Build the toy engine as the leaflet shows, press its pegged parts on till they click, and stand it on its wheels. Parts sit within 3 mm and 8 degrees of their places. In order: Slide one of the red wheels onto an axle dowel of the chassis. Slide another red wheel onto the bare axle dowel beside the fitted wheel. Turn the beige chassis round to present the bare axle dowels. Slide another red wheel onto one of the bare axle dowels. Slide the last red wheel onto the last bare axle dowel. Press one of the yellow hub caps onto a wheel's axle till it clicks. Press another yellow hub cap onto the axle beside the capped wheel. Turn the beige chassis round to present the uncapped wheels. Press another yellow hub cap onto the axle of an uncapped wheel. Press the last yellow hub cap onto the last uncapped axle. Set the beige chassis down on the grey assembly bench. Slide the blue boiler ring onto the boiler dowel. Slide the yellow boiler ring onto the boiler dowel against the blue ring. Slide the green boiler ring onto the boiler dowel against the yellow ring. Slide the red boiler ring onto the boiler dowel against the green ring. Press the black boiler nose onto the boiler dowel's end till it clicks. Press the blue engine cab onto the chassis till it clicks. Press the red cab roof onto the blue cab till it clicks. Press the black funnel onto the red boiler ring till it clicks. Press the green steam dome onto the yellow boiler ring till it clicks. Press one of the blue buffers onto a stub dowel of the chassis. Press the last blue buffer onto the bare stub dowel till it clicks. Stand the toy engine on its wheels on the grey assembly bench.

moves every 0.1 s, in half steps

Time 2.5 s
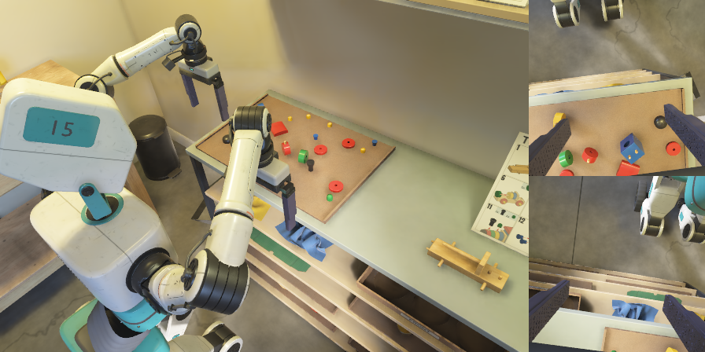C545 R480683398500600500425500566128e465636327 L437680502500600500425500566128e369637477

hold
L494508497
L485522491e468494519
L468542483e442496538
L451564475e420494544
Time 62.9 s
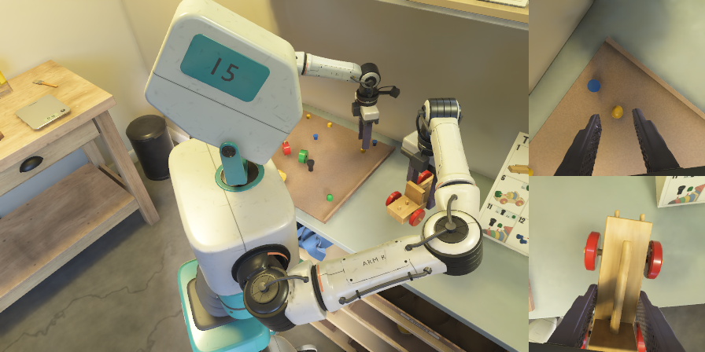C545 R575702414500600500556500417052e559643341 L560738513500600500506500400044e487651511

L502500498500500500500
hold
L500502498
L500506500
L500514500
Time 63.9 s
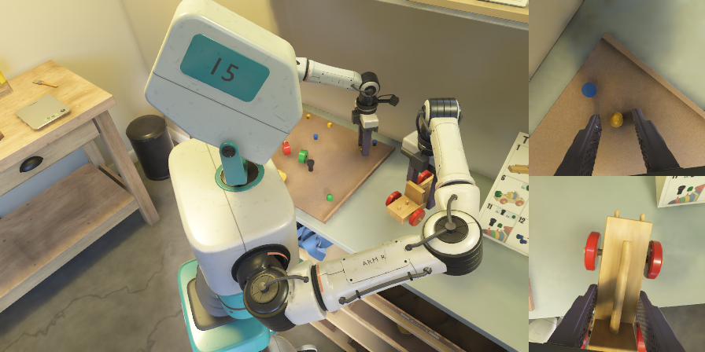C545 R575702414500600500556500417052e559643341 L560746513500600500506500400044e489654511

L500508500
hold
hold
L500500500500500500460
L500500500500500500460
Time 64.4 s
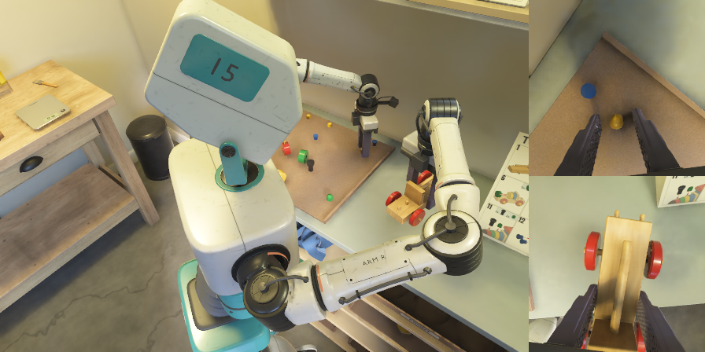C545 R575702414500600500556500417052e559643341 L560747513500600500506500400044e489655511

L500500500500500500460
hold
L500500500500500500479
hold
hold
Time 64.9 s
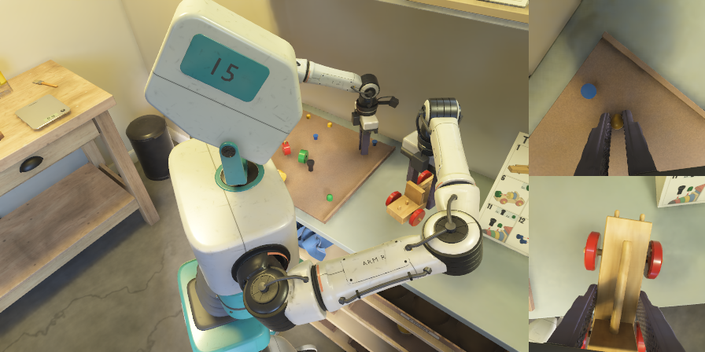C545 R575702414500600500556500417052e559643341 L560747513500600500506500400017e489655511

hold
hold
hold
L500492498
L500480496498500500500
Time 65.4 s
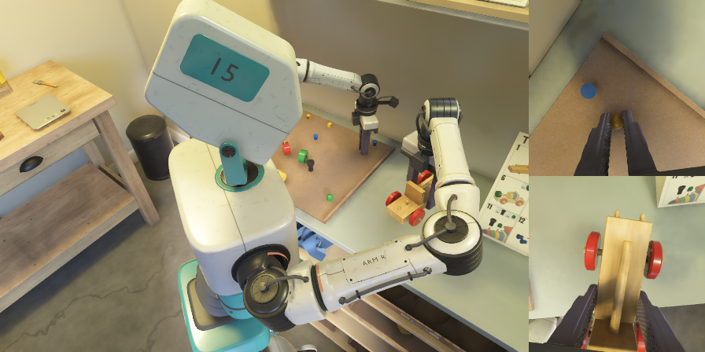C545 R575702414500600500556500417052e559643341 L560746513500600500506500400017e489655511

L504466483491500495500
L509460465483500488500
L512458442472500481500
L517460426464500478500
L520460418459500474500
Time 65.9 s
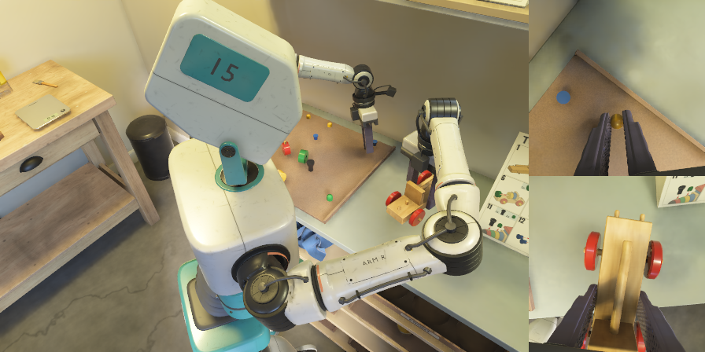C545 R575702414500600500556500417052e559643341 L563736500513597480505479402017e481654516

L518458416457500472500
L518456416457500472500
L518456416457500474500e465524516
L518456418457502474500e467526513
L518452418459502472500e471532511
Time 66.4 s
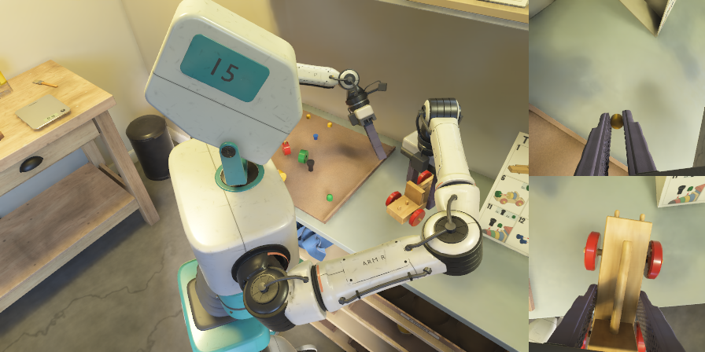C545 R575701414500600500556500417052e559643341 L569724477536575445494443418017e470660521

L516452420459500472500e475536511
L516452420457500472500e479538506
L514448422457500472500e490544501
L514450422457500474500e494552499
L514450424457500472500
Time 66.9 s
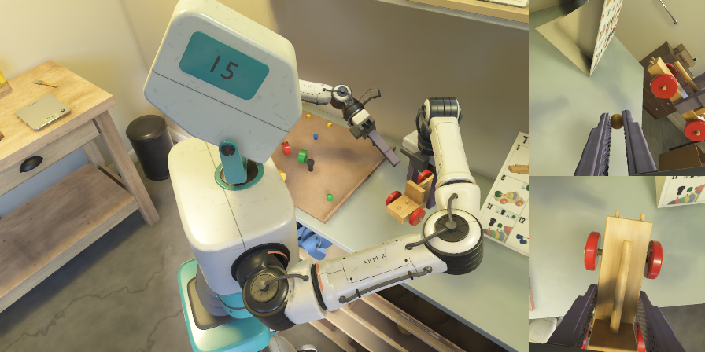C545 R575701414500600500556500417052e559643341 L573710455552536422476420446017e466671522

L512452424459500472500
L515456428466500477500
L518464436472500481500
L517478450481500488500
L513492469491500495500
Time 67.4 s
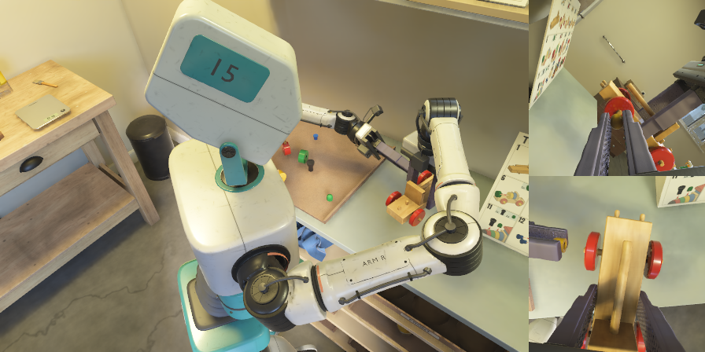C545 R575702414500600500556500417052e559643341 L578699437555502417459414471017e470687517

L507496485498500498500
hold
hold
hold
L500502500
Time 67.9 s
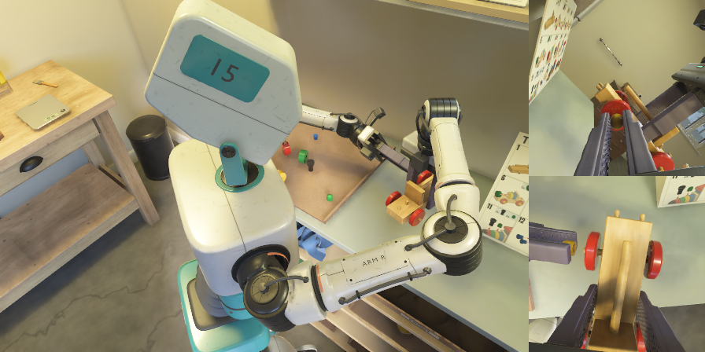C545 R575702414500600500556500417052e559643341 L579699435555500417458414472017e472688517

L502502498
L503502494
L505500491
L505500491
L505500491
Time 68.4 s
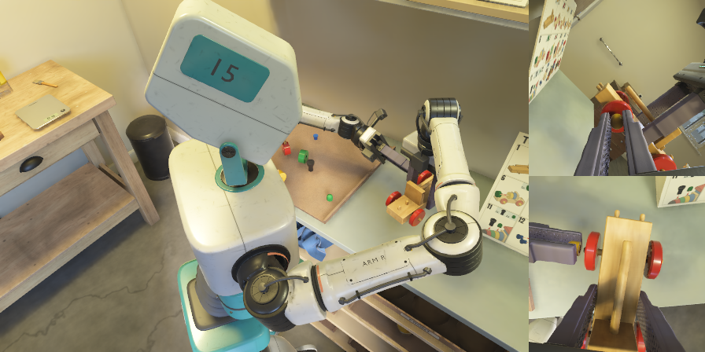C545 R575702414500600500556500417052e559643341 L580699433555500417458414472017e473688516

L505500489
L505500489
L505500493
hold
hold
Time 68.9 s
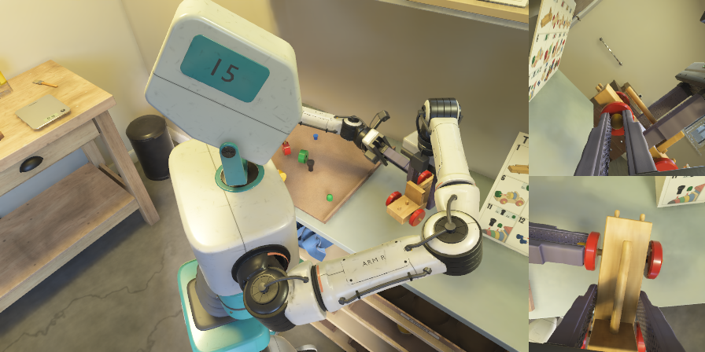C545 R575702414500600500556500417052e559643341 L581699431555500417458414472017e475689515

hold
L503500492
L509500485
L512500481
L514498477
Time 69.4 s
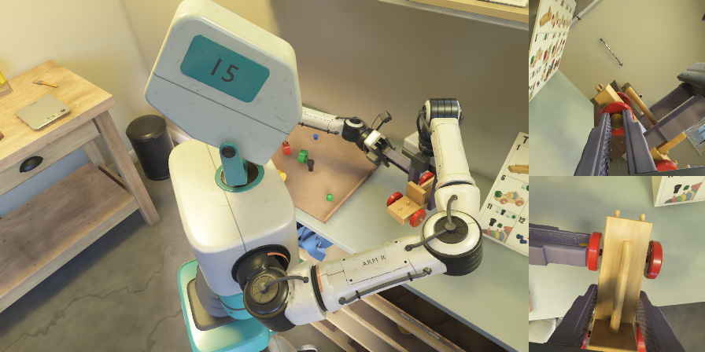C545 R576702413501600499554499416052e559643341 L583699430556500417458414472017e476689514

L514498475
L512498475
L504498481
L497498492
L490496503
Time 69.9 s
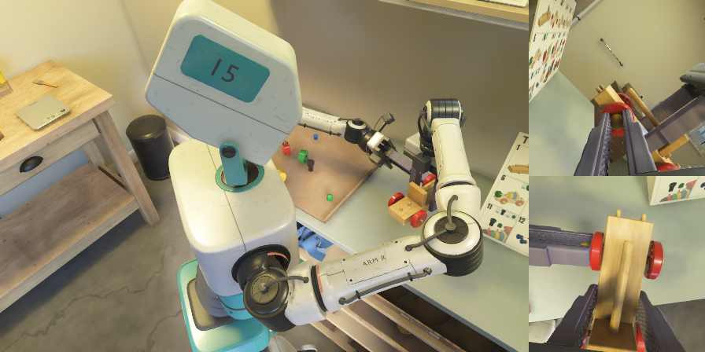C545 R576702413501600498553498415052e559643341 L584700428556500417458414471017e478690513

L485498512500502500510
L489498509500500500509
L496500504
hold
hold
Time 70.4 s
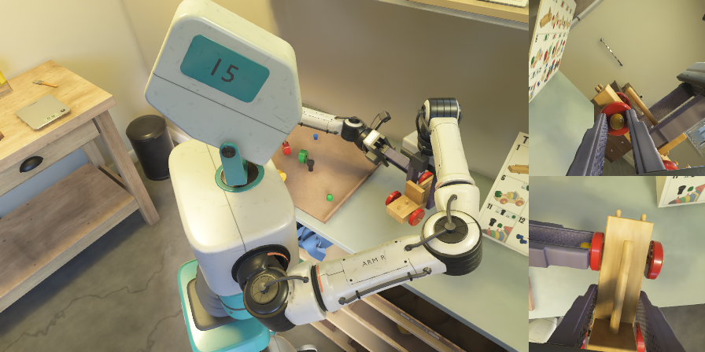C545 R575702414500600500556500417052e559643341 L582699430556500417458414471027e475689515

hold
hold
hold
L495500507
L489500515500500500518
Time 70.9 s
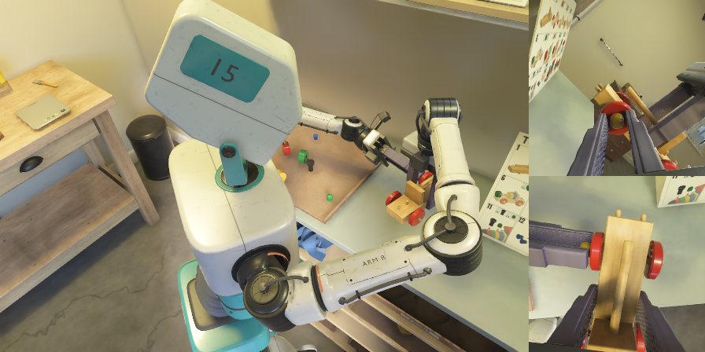C545 R575702414500600500556500417052e559643341 L582699431556501417458414471026e475689515

L483504532504500504500
L477512551511500507500
L471522573519502512500e465444528
L467532592528502519500
L464536602532500523500
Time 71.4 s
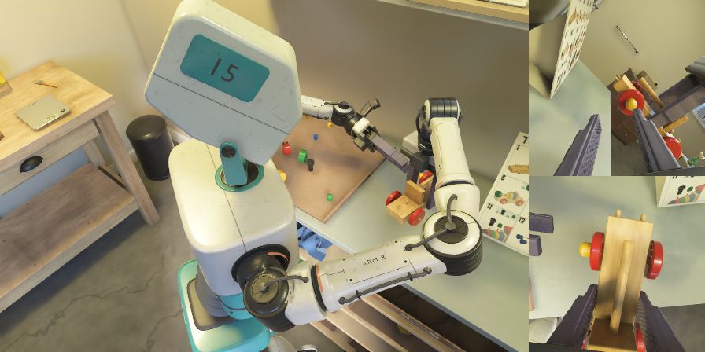C545 R575702414500600500556500417052e559643341 L575704447555518418466415459044e466678521

L463540606536500522500
L463540610536500522500
L463542610537500524500
L461540610537500524500
L461538610537500524500
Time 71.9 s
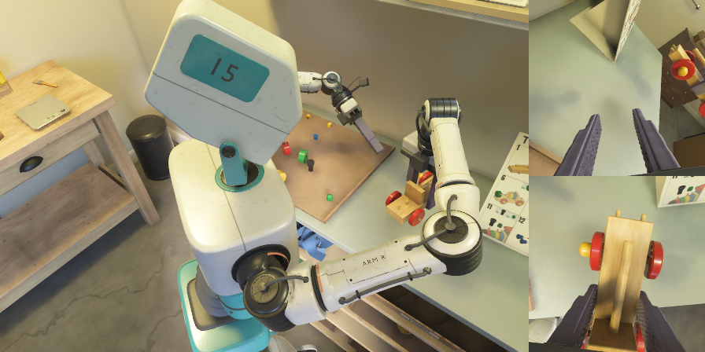C545 R575702414500600500556500417052e559643341 L564715478547555431485428432044e458667524

Re500500502 L461538610537502524500e500472500
L461538612537502524500e510476499
L461538612537500524500e508478497
L461538612537500524500
L461534612536502522500
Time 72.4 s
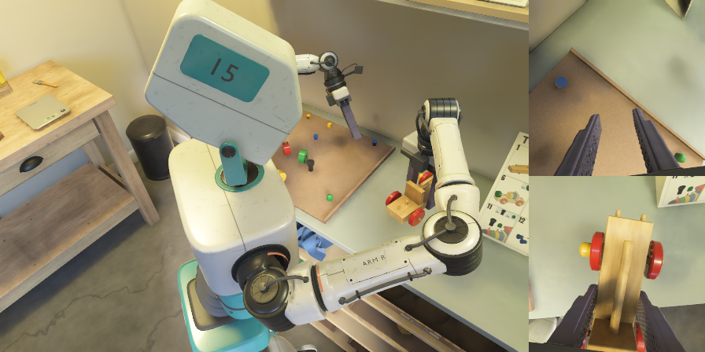C545 R575702414500600500556500417052e559643341 L552725510530584455499453412044e459661524

L461534612536502522500
L461534612537500524500
L461532612537500524500
L463532610536502522500
L464528602534502521500e527490491
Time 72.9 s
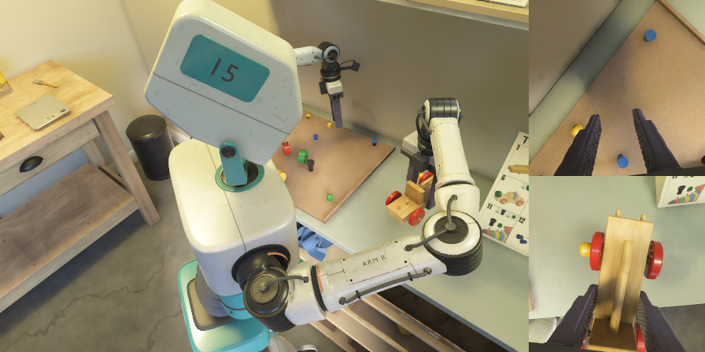C545 R575702414500600500556500417052e559643341 L540734542509599487506486401044e465659522

L473522575526502515500
L487512548517502510500
L494508523
hold
hold
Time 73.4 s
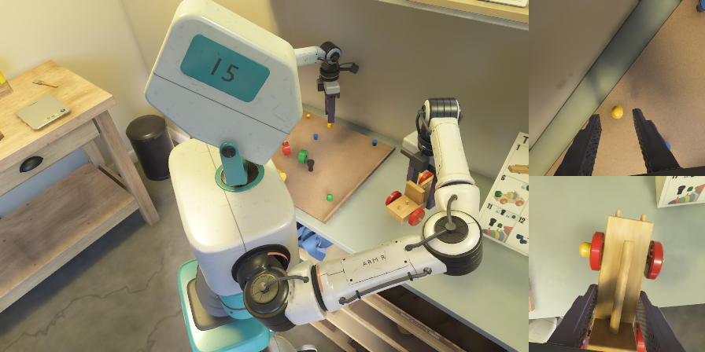C545 R575702414500600500556500417052e559643341 L536738554500600500506500400044e469658521

hold
hold
hold
L500510500
L500522500
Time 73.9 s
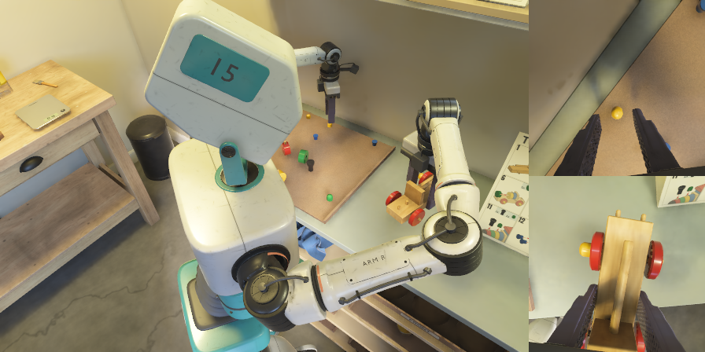C545 R575702414500600500556500417052e559643341 L536738554500600500506500400044e469659521

L500534500
L498540500
L500530500
L500514500
L500504498
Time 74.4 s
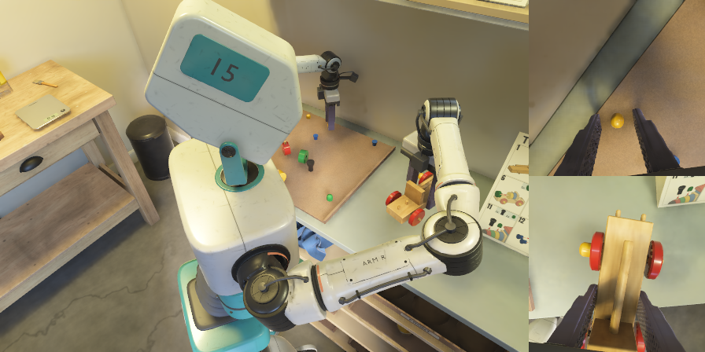C545 R575702414500600500556500417052e559643341 L536746554500600500506500400044e470662521

hold
hold
L500500502500498500460
L500500502500498500460
L500502500500500500460
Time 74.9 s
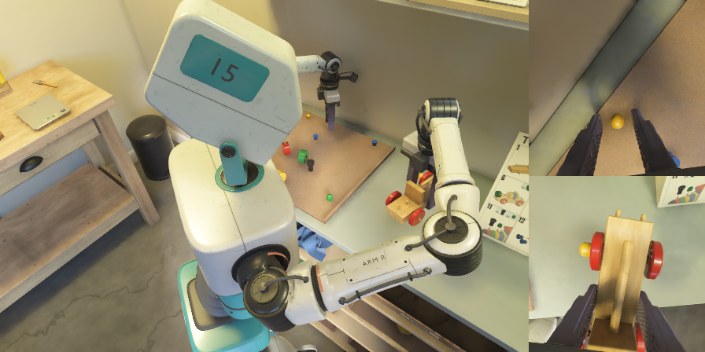C545 R575702414500600500556500417052e559643341 L536747554500600500507500400030e470662521

L500500498500500500470
hold
hold
hold
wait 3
L500492500
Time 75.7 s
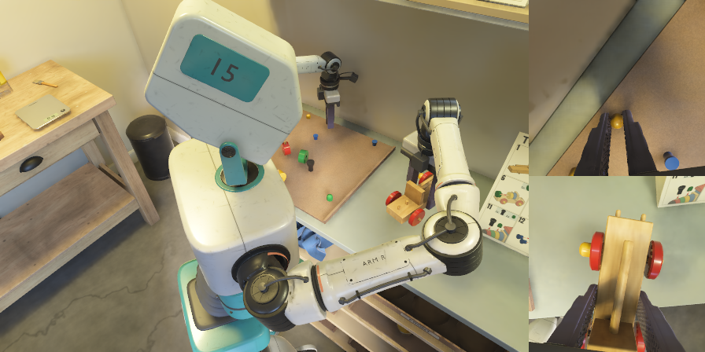C545 R575702414500600500556500417052e559643341 L536746554500600500507500400017e470662521

L499480494498500498500
L503468472491500495500
L508460443485500489500
L513462408474502485500
L516464384466502479500
